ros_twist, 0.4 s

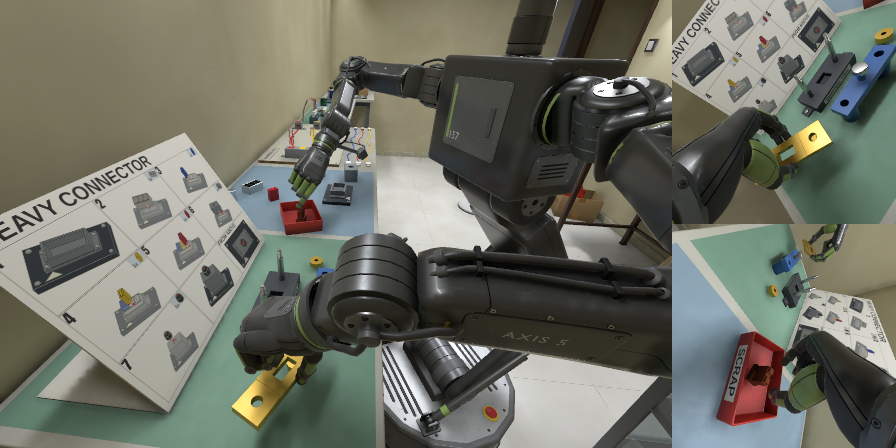R 425 -200 70, 43 -18 -88, 38 92 0, 24, tips 16 20 124, 15 74 126, 6 44 74, -10 40 66, -21 39 59. L 539 284 77, 4 0 -100, -68 73 -3, 34, tips 14 -22 124, 23 -71 125, 7 -71 125, -10 -43 56, -22 -42 51. Base. Camera 552 530 427, -26 -82 -51, -96 28 2

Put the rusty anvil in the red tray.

right_twist: {linear: {x: 0.000, y: 0.000, z: 0.000}, angular: {x: 0.00, y: 0.00, z: 0.00}}
right_gripper: {position: 0.075}
right_thumb: {thumb_x: -0.001, thumb_y: -0.072, thumb_z: -0.002}
right_index: {index_x: 0.012, index_y: 0.072, index_z: -0.001}
right_middle: {middle_x: -0.006, middle_y: 0.098, middle_z: 0.123}
right_ring: {ring_x: 0.000, ring_y: 0.000, ring_z: 0.000}
right_little: {little_x: 0.000, little_y: 0.000, little_z: 0.000}
left_twist: {linear: {x: 0.000, y: 0.000, z: 0.000}, angular: {x: 0.00, y: 0.00, z: 0.00}}
left_gripper: {position: 0.019}
left_thumb: {thumb_x: 0.000, thumb_y: 0.000, thumb_z: 0.000}
left_index: {index_x: 0.000, index_y: 0.000, index_z: 0.000}
left_middle: {middle_x: 0.000, middle_y: 0.000, middle_z: 0.000}
left_ring: {ring_x: 0.000, ring_y: 0.000, ring_z: 0.000}
left_little: {little_x: 0.000, little_y: 0.000, little_z: 0.000}
cmd_vel: {linear: {x: 0.000, y: 0.000}, angular: {z: 0.000}}
